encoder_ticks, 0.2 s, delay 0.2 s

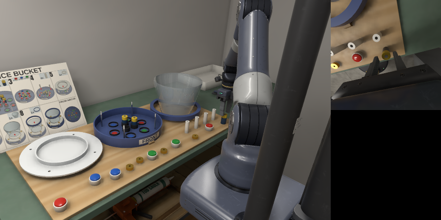R joints 50 47 82 0 51 -51, 370 -374 75, 0 1 -100, 0 -100 -1, 42. Torso joints 549. Base. Camera -206 607 583, 64 -64 -42, -69 -72 4
2621,2582,2984,2049,2631,1472,42,549,0,0,2048

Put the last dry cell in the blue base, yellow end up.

2622,2607,2986,2049,2603,1471,42,549,0,0,2048
